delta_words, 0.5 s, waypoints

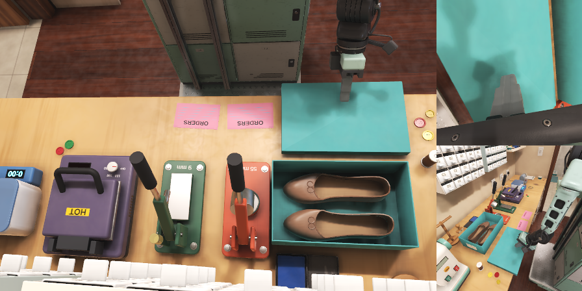R 207 857 424, -4 80 -60, -6 -60 -80, 0. Camera 913, -13 93 33, 99 14 0

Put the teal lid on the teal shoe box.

R up 2 away 14 tipnear 7 tipleft 1 open 13
